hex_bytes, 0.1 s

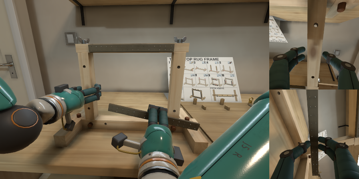R 51 165 296, 10 -2 100, 18 -98 -4, 17, tips 0 -17 146, 12 17 146, -12 17 146. L -166 108 397, 11 0 99, -99 0 11, 47, tips 0 31 145, 12 -32 146, -12 -33 146. Base. Head 0 15. Camera 266, 0 27 96, 100 0 0

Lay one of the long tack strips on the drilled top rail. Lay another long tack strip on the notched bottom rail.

800800800800800800FB08008008008008008008008008008047FA80D80080080099A800800800800800800800800800800800800800800
